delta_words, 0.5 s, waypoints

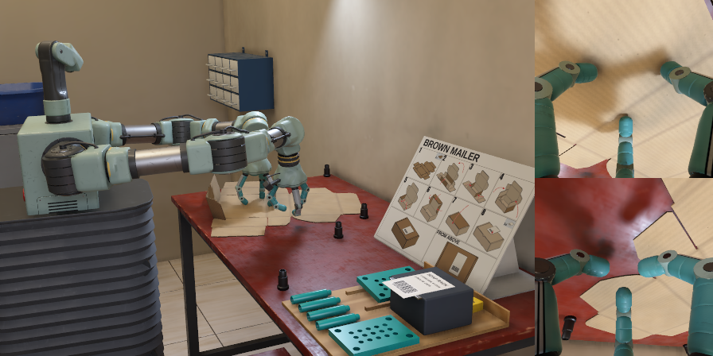R 55 560 1688, 5 99 15, -28 -13 95, 32, tips 0 -24 133, 21 12 132, -21 12 133. L -46 588 1897, 1 100 0, 22 0 97, 76, tips 0 50 146, 37 -17 145, -42 -21 145. Base. Camera 604, -1 26 96, 100 3 0

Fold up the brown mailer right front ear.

R left 51 up 52 near 8 tipnear 3 ccw 28 tipright 3 open 7t500497500i504502500m497502500 L left 4 down 8 near 27 ccw 9 tipleft 1 open 3t500497500i504493502m502498501
